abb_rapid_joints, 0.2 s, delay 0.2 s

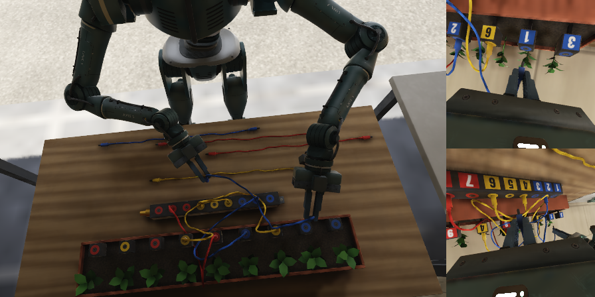R joints 39 32 -67 112 9 -50 46, 503 -11 954, 72 47 -52, -55 83 -1, 11. L joints 66 54 -77 92 35 -34 49, 655 267 1019, 84 -18 -52, 21 98 1, 11. Torso joints 471. Base. Camera 752 58 1729, -40 -1 -92, 8 100 -4
T_ROB_R: MoveAbsJ [39.0,32.5,-66.8,111.5,9.4,-49.9,46.5], vmax, fine, tool0;
T_ROB_R: g_MoveTo 10.5;
T_ROB_L: MoveAbsJ [65.6,53.8,-77.4,91.7,34.6,-33.8,48.7], vmax, fine, tool0;
T_ROB_L: g_MoveTo 11.3;
Set_torso [470.9];
Set_base [0.0,0.0,0.0];

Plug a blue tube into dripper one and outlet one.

T_ROB_R: MoveAbsJ [38.8,29.8,-66.5,107.6,7.7,-48.0,46.8], vmax, fine, tool0;
T_ROB_R: g_MoveTo 0.0;
T_ROB_L: MoveAbsJ [64.9,51.0,-76.8,87.4,33.5,-32.1,49.1], vmax, fine, tool0;
T_ROB_L: g_MoveTo 0.0;
Set_base [0.0,0.2,0.0];
